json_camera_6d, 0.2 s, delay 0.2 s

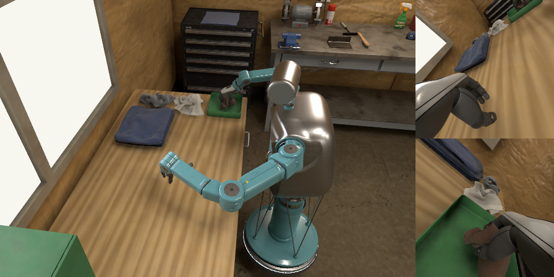R 116 -226 2020, 0 77 64, -93 -23 27, 15, tips 15 33 125, 21 61 125, 5 63 125. L -182 181 1463, 0 77 64, 44 57 -69, 31, tips 15 -24 124, 21 -70 125, 4 -70 125. Base. Camera 1979, 1 -77 -64
{"right": {"position": [0.116, -0.226, 2.020], "rotation": [-0.359, 0.598, -0.717, -0.933, -0.234, 0.273], "gripper": 0.015, "thumb": [0.015, 0.033, 0.125], "index": [0.021, 0.061, 0.125], "middle": [0.005, 0.063, 0.125]}, "left": {"position": [-0.182, 0.181, 1.463], "rotation": [0.896, -0.281, 0.343, 0.443, 0.575, -0.688], "gripper": 0.031, "thumb": [0.015, -0.024, 0.124], "index": [0.021, -0.070, 0.125], "middle": [0.004, -0.070, 0.125]}, "base": [0.000, 0.000, 0.000]}

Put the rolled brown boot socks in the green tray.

{"right": {"position": [0.116, -0.221, 2.024], "rotation": [-0.359, 0.598, -0.717, -0.933, -0.235, 0.272], "gripper": 0.012, "thumb": [0.016, 0.035, 0.124], "index": [0.021, 0.060, 0.125], "middle": [0.005, 0.062, 0.125]}, "left": {"position": [-0.182, 0.181, 1.463], "rotation": [0.896, -0.281, 0.343, 0.443, 0.575, -0.688], "gripper": 0.031, "thumb": [0.015, -0.024, 0.124], "index": [0.021, -0.070, 0.125], "middle": [0.004, -0.069, 0.125]}, "base": [0.000, 0.000, 0.000]}
